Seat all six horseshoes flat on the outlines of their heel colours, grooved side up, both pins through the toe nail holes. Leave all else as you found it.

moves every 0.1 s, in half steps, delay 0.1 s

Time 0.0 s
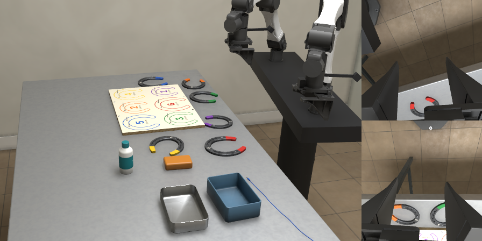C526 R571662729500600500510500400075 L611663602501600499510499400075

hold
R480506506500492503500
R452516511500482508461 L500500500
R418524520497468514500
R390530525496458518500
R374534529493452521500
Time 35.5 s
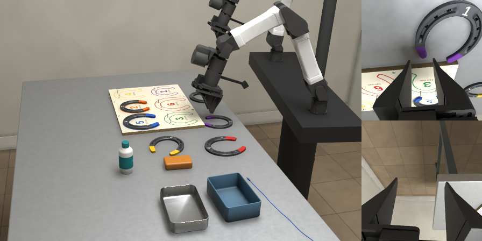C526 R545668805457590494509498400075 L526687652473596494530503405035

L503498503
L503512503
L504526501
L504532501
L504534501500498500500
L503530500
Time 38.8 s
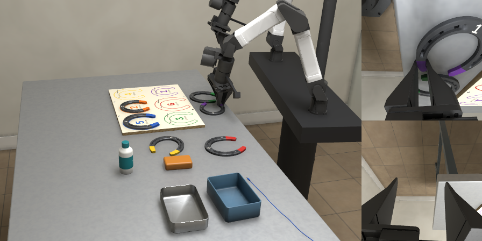C526 R545668805457590494509498400075 L539693679492594535412510454014

L494502503
hold
hold
hold
hold
L490476490500498503500
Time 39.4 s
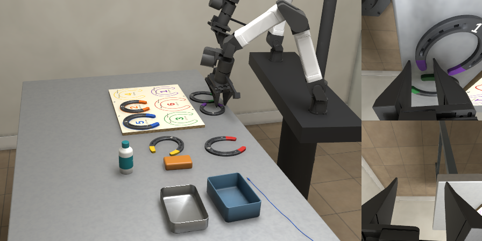C526 R545668805457590494509498400075 L538693679492593535412510454035

L480452477503492503503
L459448445508482506500
L438462409513472510500
L425480385516464513500
L425494380516462513500
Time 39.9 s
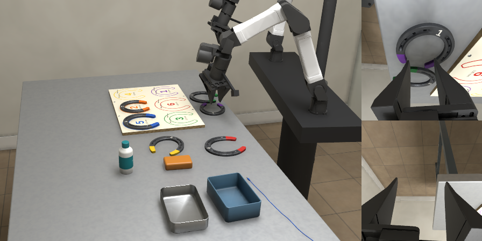C526 R545668805457590494509498400075 L530685668483591538419509443038

L428502385514462511500
L427502387514462511500
L423502382514460514500
L423502380513462516500
L424502378511462517500
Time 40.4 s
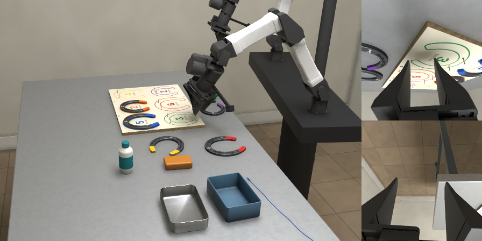C526 R545668805457590494509498400075 L513684641462583539439509421038

L425502382511462517500
L434502397508466514500
L442502411507472513500
L455504426504478510500
L463506443503484511500
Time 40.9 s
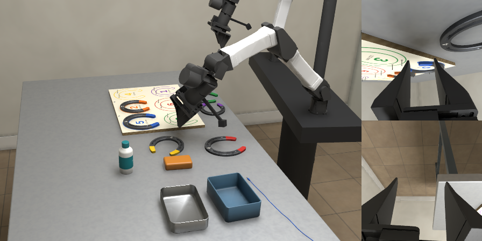C526 R545668805457590494509498400075 L498685616443576532461510408038

L470510456501490507500
L479514467501494504500
L486510480
L493502490
hold
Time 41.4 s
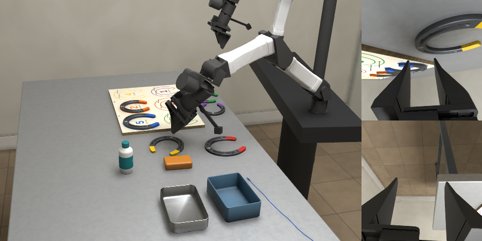C526 R545668805457590494509498400075 L493686609439573529467509406038

hold
L493526501501498501500
L486542506
L487552504
L490544507501498499500
L494534508
